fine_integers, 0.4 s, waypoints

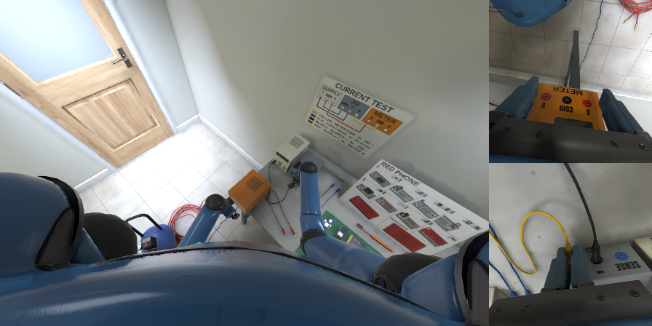R 528 -266 45, 16 -13 -98, 63 78 0, 10. L 329 109 65, 20 -16 -97, 62 78 0, 94. Base. Camera 97 9 906, 52 6 -85, 12 -99 0
52755,-26559,4502,9789,27756,-1092,1046,32850,10918,6483,9508,27302,-1302,9400,0,0,0

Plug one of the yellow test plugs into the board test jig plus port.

53182,-26908,4574,9753,27640,-1100,39,32942,10870,6442,9512,27315,-1299,9400,-13,10,1
